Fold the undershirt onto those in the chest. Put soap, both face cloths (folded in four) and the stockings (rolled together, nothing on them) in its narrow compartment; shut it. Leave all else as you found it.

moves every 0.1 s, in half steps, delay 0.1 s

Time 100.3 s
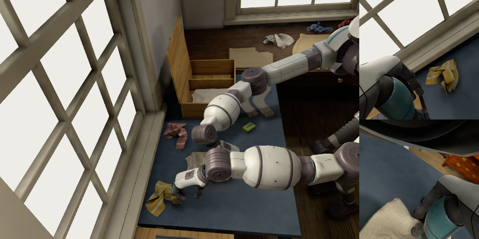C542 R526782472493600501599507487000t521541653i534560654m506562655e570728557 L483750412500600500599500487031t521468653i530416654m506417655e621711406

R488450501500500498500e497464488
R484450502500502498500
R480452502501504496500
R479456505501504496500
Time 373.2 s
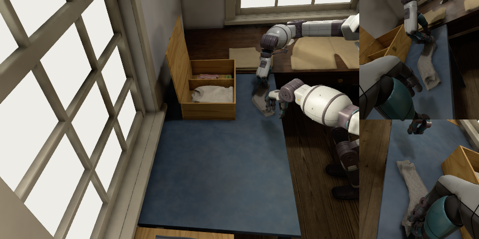C542 R598776616512598517441520422000t521544653i536559654m506560654e670746718 L598766539500600500535500406051t521477653i530406654m505407654e665695419

R500498500500500500500
hold
R500500498502500498500
R497502497507500494500
R494502491512500491500
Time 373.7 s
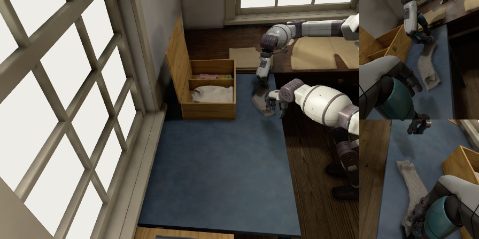C542 R598775616513598517441521422000t521544653i536559654m506560654e669745717 L598766539500600500535500406051t521477653i530406654m505407654e665695419

R491502486518500488500
R488502482523500483500
R485502481525500482500
R485502479527498482500e432474443
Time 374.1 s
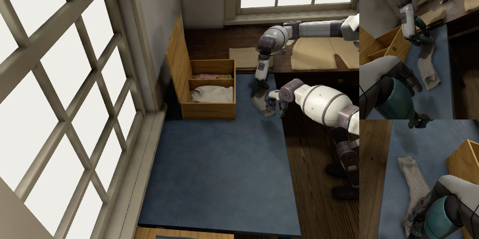C542 R597776615521594527443534425000t521544653i536559654m506560654e661743711 L598766539500600500535500406051t521477653i530406654m505407654e665695419

R485502479527498482500
R483504477527500482500
R482510475525500482500e443476435
R485516477523500485500e451468443
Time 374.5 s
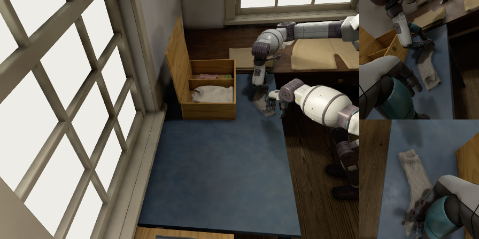C542 R594776611533584543450554433000t521544653i536559654m506560654e648739699 L598766539500600500535500406051t521477653i530406654m505407654e665696419

R485518481520500487500t503527490i493486494e459466454
R488516484514500489500e469470464
R491512488510500492500e477474472
R494506493507498496500e486480483
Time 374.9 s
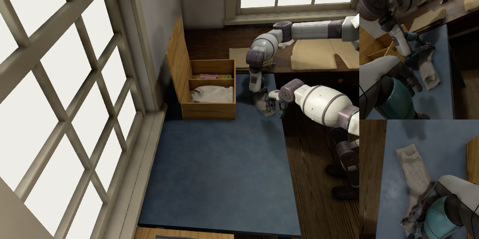C542 R592779607542573555457569442000t521544653i537558653m506560654e638732688 L598766539500600500535500406051t521477653i530406654m505407654e665696419

hold
R500502500500500500500
hold
hold
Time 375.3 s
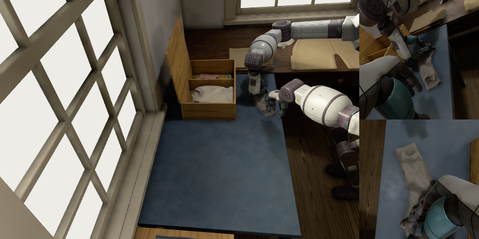C542 R591779607542571557458571443000t521544653i537558653m506560654e637731687 L598766539500600500535500406051t521477653i530406654m505407654e665696419

R497502495e495490497
R493502489e492482493
R488502484e486474485
R486502483e488480484
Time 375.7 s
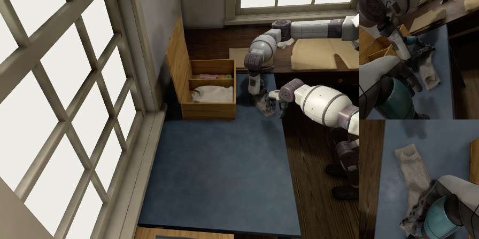C542 R591780606542571556457571443000t521544653i537558653m506560654e636729686 L598766539500600500535500406051t521477653i530406654m505407654e665696419

R488504484e488486482
R491504488e493496489
R494502493
hold
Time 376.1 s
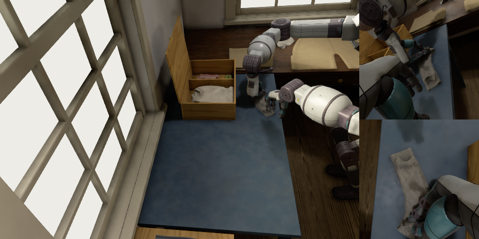C542 R588780603542571557458571443000t521544653i537558653m506560654e634726683 L598766539500600500535500406051t521477653i530406654m505407654e665696419

hold
hold
R500498498488500509500t503523491i492491496m500495497
R497496497475500518500t501508497i494503500m500508500
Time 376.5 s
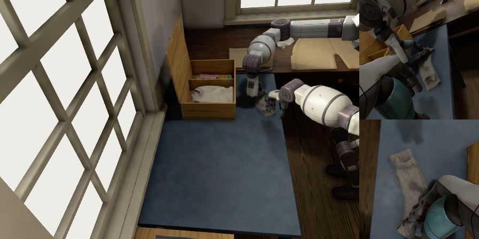C542 R588780602542571556457570443000t521544653i536558653m506560654e634726683 L598766539500600500535500406051t521477653i530406654m505407654e665696419

R498494498468500523500t501491500i495520502m500519501
R500494498466500524500t503484500i499521500m500526502
R499496496466500524500t503482501i499526500m500520500
R497498497466502524500t501489500i499517499
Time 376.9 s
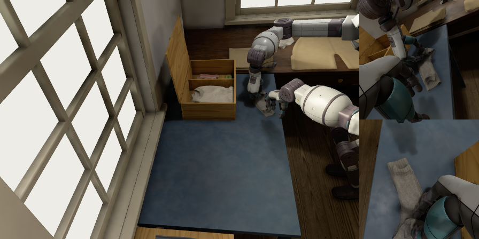C542 R587780601529587539448549430023t521535653i530576655m506581655e641730693 L598766539500600500535500406051t521477653i530406654m505407654e665696419

R498498498466502524500t500497500i500508500m500503499
R500498498468500523500e553526556
R500498498471500519500
R497500497477500515500
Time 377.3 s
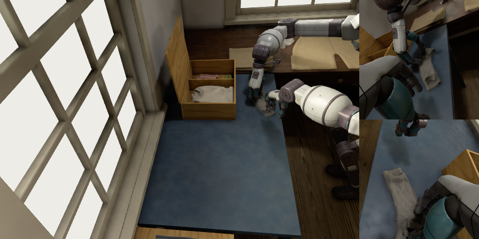C542 R586780599514597519442524422038t521528653i530588655m506587654e651735704 L598766539500600500535500406051t521477653i530406654m505407654e665696419

R495502495484500512500
R494502493488500509500
R494500493489500507500
R497502495491500506500
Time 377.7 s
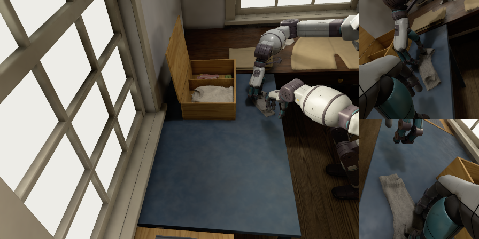C542 R584780598506599509441510420038t521528653i530587655m506587654e656739709 L598766539500600500535500406051t521477653i530406654m505407654e665696419

hold
R500500498
hold
hold
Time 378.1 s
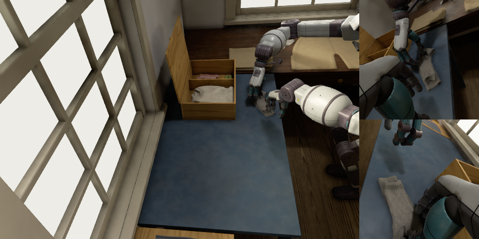C542 R584780597504600506440507420038t521528653i530587655m506587654e658741710 L598766539500600500535500406051t521477653i530406654m505407654e665696419

hold
R501494504498500500500
R504490507495500503500
R507486515491498506500
R513486520490496508500
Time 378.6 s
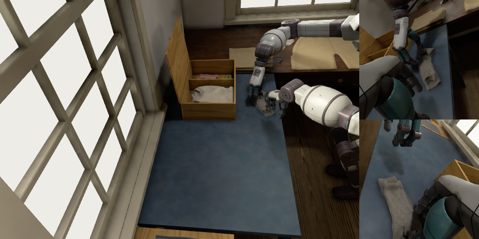C542 R584779597503600504440505420038t521528653i530587655m506587654e659741711 L598766539500600500535500406051t521477653i530406654m505407654e665696419

R515486523488496509500
R516490527486498509500
R519494531486498509500
R521500532486498509500
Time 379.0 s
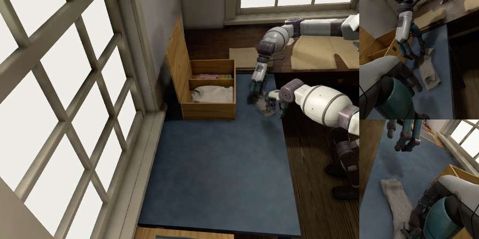C542 R587776601497600496442495418038t521528653i530587655m506587654e667742717 L598766539500600500535500406051t521477653i530406654m505407654e665696419

R524506534486500509500
R525510538486500509500e567502543
R525518538486500509500
R520522533487500507500
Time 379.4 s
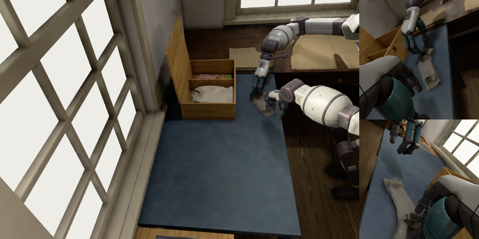C542 R591777608490599486444483419038t521528653i530587655m506587654e680743725 L598766539500600500535500406051t521477653i530406654m505407654e665696419

R515528519491500504500
R506528509
R500524502500500500500
R500518500
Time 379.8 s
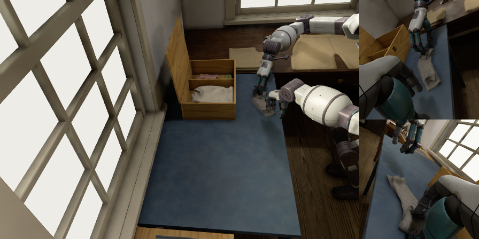C542 R594782612486597480445475420038t521528653i530587655m506587654e689745730 L598766539500600500535500406051t521477653i530406654m505407654e665696419

R500510500
hold
hold
hold
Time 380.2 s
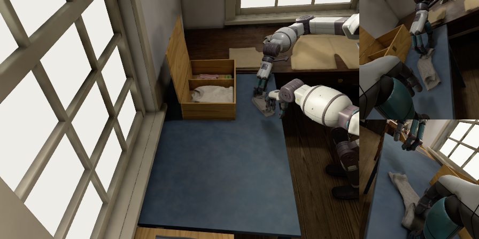C542 R594784612486597480445476420038t521528653i530587655m506587654e689746730 L598766539500600500535500406051t521477653i530406654m505407654e665696419

R500502498
hold
R500502500
hold
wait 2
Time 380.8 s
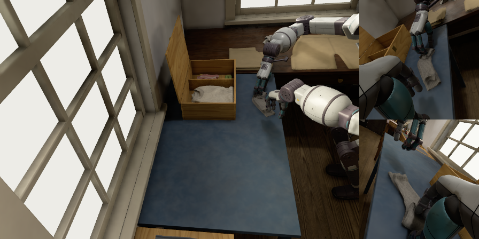C542 R594785612486597480445476420038t521529653i530587655m506587654e689746729 L598766539500600500535500406051t521477653i530406654m505407654e665696419

R500504500
hold
R500504500
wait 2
R498504498t500504500i500496500m500497500
R497504497t500506500i500495500m500496500
R497504495498500500500i500495500m500496500
R496502493497500503500t500504500i500495500m500496500
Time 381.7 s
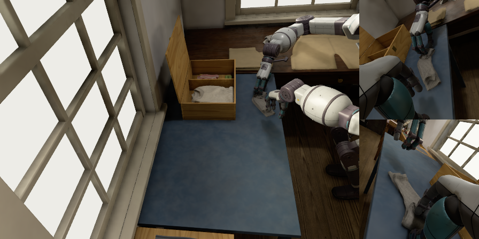C542 R594785612486597480444476420029t521534653i530583655m506584654e688746729 L598766539500600500535500406051t521477653i530406654m505407654e665696419

R496500493t500503500i500495500m500496500
R496500493500500500500t500503500i500495500m500496500
R494498493503500497500t500503500i500495500m500496500
R494496493509500494500t500504500i500495500m500496500
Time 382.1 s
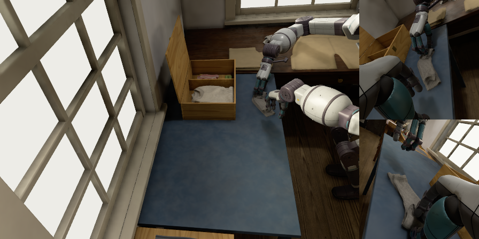C542 R593785610486597480445475421022t522536653i530578655m506579654e688747729 L598766539500600500535500406051t521477653i530406654m505407654e665696419

R494494491514500491500i500494500m500496500
R493494489519500485500t500504500i500494500m500496500
R493496489525498482500t500504500i500494500m500496500
R494496491525500482500t500504500i500494499m500496500
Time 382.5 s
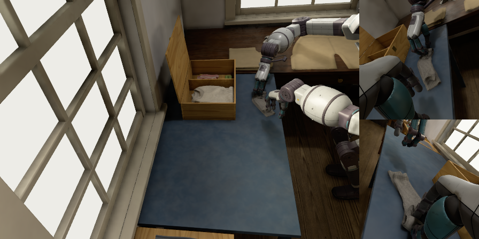C542 R592784609493599490443488419012t522540653i530572655m506575654e681746725 L598766539500600500535500406051t521477653i530406654m505407654e665696419

R494496493518500490500t500504500i500494499m500496500e459482480
Rt500504500i500494500m500496500e480486492
Rt500505500m500496500
Rt500506500i500494499m500495500
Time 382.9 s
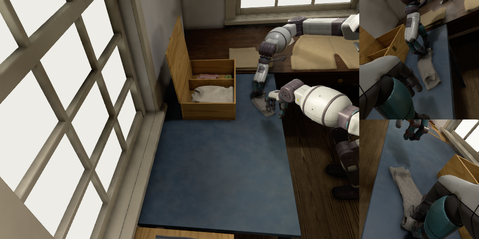C542 R591783609500600500443500418003t522544654i530566656m506569654e672742721 L598766539500600500535500406051t521477653i530406654m505407654e665696419

Rt500506499i500494498m500495500
Rt500508499m500495500
Rt500503499i499497499m500495500
Rt500504499m500499500
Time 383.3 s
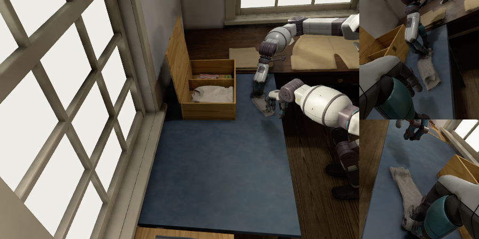C542 R591783609500600500443500418000t521545654i531565655m506565655e672742721 L598766539500600500535500406051t521477653i530406654m505407654e665696419

Rt501514496i499490497m500497498
Rt502524492i499484494m500494497
Rt503531488i499479491m501492495
Rm501492496
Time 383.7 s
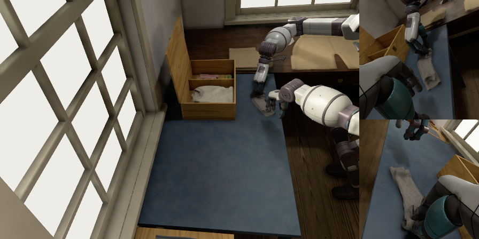C542 R591783609500600500443500418000t521546654i529565656m506563654e672742721 L598766539500600500535500406051t521477653i530406654m505407654e665696419

hold
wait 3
R500488498503498497500
R497476497507496494500
R494466491512492491500
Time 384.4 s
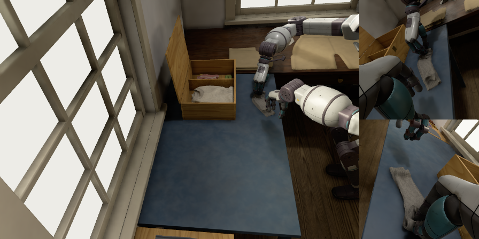C542 R592783609500600501443501418000t519546654i526565655m506563654e672742721 L598766539500600500535500406051t521477653i530406654m505407654e665696419

R493470489518490488500
R493474485522488487500
R492482481524488487500
R491486477526486486500
